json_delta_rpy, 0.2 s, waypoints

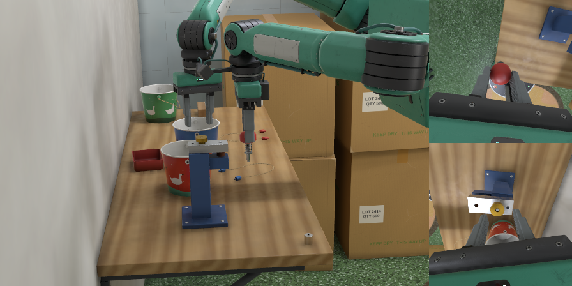R 624 -85 265, 1 0 -100, 100 8 1, 44. L 562 142 292, -1 0 -100, -18 -98 0, 34. Base. Camera 942 1497 734, -21 -93 -31, -97 23 -3

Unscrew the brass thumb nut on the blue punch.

{"right": {"position": {"x": -4.1, "y": -2.3, "z": -17.3}, "rotation": {"roll": -0.3, "pitch": 0.1, "yaw": -0.2}}, "left": {"position": {"x": 0.0, "y": 0.1, "z": 0.1}, "rotation": {"roll": 0.1, "pitch": 0.0, "yaw": 0.0}, "grip": 0.22}, "base": {"forward": 0.0, "left": -0.1, "turn_left": 0.0}}
